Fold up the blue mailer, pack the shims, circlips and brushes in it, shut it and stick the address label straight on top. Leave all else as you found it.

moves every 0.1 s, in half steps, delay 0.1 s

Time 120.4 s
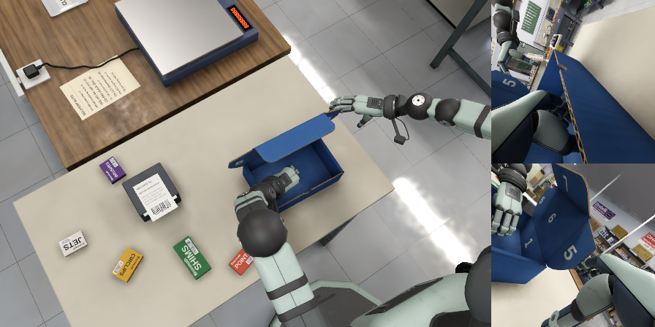C568 R574772394459591508414459529080t513490603i517588605m504590605r490590602e668707349 L531798357494596526419510442030t512482604i518439606m504440605r490439602e508697297

R487498429485528503500 Lt509499501
R471496436483530501500i502502499
R457496445483530504500
R447498455486532504500i503503499
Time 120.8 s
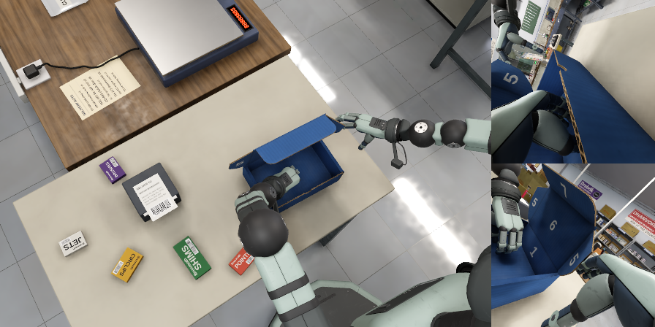C568 R571772380459591506424462552080t513490603i516587605m504590605r490590602e669705348 L531798357494596526419510442030t512482605i518439606m504440605r490439602e508697297

R437500462487532502500
R429498476487532502500
R425498489487532502500e400476525 Lt509499501
R428498504489530504500i503502499
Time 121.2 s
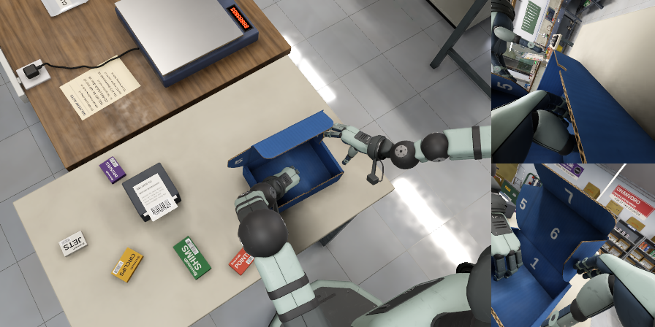C568 R559771373459591508440466573080t513490603i517589604m504590605r490590602e652700353 L531798357494596526419511442030t512482605i518439606m504440605r490439602e508697297

R433500517492528503500
R456500518494518500500i502502499
R484502510i501501499
R518502494503490500500i500499500
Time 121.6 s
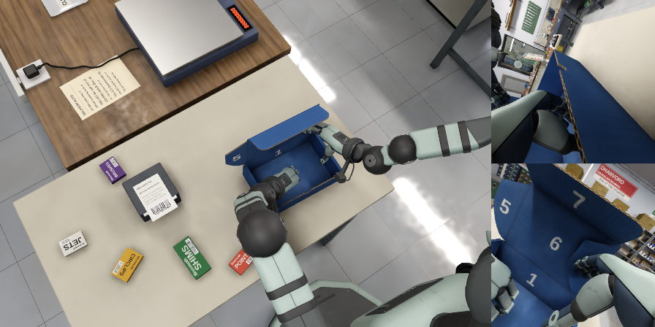C568 R547771375459591510454470584080t513490603i519589604m504589605r490590602e639698354 L530798357494596526419511442028t512480605i518439606m504440605r490439602e508697297

R548504481507476498500i500497501 Lt508502500
R568504476508470497500i499495502
R575506477508468497500i499494502 Lt508502501
R568504479508472499500i499495502
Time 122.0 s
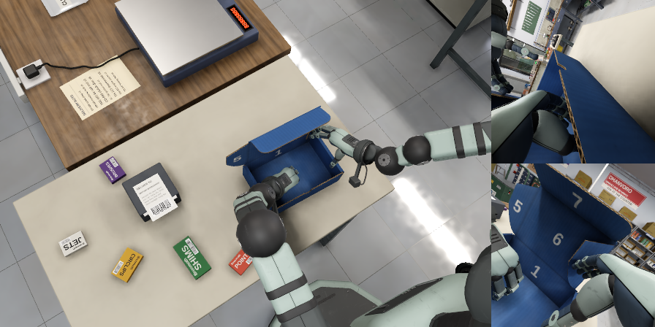C568 R559771371459591508440467573080t513490603i519585605m504589605r490590602e658701351 L530798357494596526419511442029t512481604i518439606m504440605r490439602e508697297

R554502483506478500500i499503500
R532502490504486498500i499506498
Ri500506498
Ri500503499
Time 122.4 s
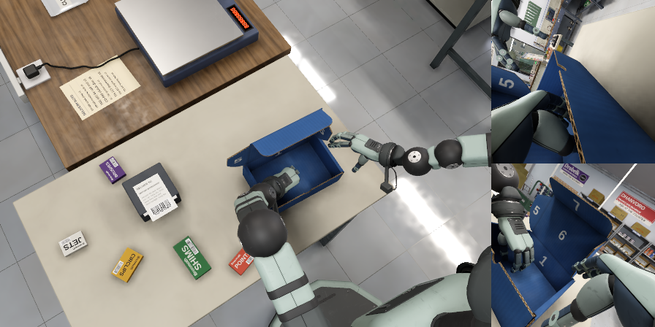C568 R569771367458591506431464562080t513490603i518587605m504589605r490590602e669704347 L531798357494596526419511442030t512482604i518439606m504440605r490439602e508697297

R496502502
R499502502
R496502502501496498500t500506501i500494501m500498500r500498500 L498532496t508503501i500498499m500498500r500498500
R487504500507486495500t500510501i500491501m500494500r500494500e493504505 L498522496t508508501i500495499m500494500r500494500
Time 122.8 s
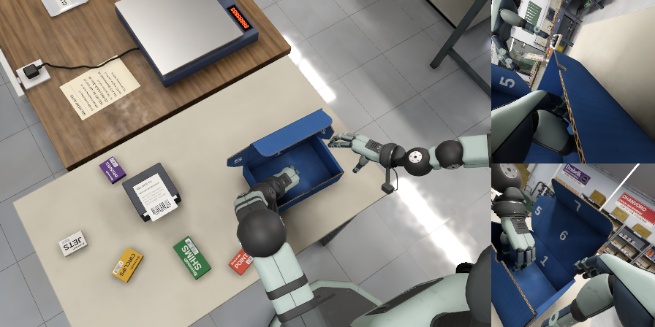C568 R569772367459591506430464562080t513490603i518589604m504589605r490590602e669704348 L531798357494596526419511442030t512481604i518439606m504439605r490439602e508697297

R476506498511474491500t500512501i500489501m500491500r500491500 L498512496t508513501i500491500m500491500r500491500
R473506495512468489500t500511500i500490500m500490500r500490500 L498498496t509518500i500490500m500490500r500489500
R472502489513468490500t500511500i500490500m500489500r500490500 L498480493t508523499i500489500m500489500r500489500
R472500487513468490500t500511500i500489500m500489500r500490500 L499450492t506526497i500489500m500489500r500489500
